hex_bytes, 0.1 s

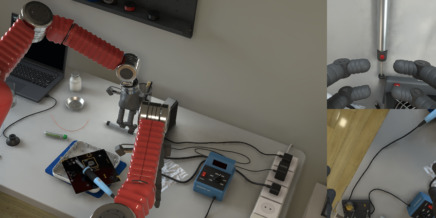R 55 1115 983, 0 100 0, -13 0 99, 126, tips 18 -74 147, 18 74 147, -18 74 147, -18 -74 147. L 9 1300 1411, 12 99 -5, 41 0 91, 25, tips 18 21 130, 18 -21 131, -18 -20 131, -18 21 130. Camera 1351, 6 65 75, 100 -9 0

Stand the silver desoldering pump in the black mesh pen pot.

80080080080080080000080080080080080080080080080080080080080880482A800800800CD5800800800800800800800800800800800800
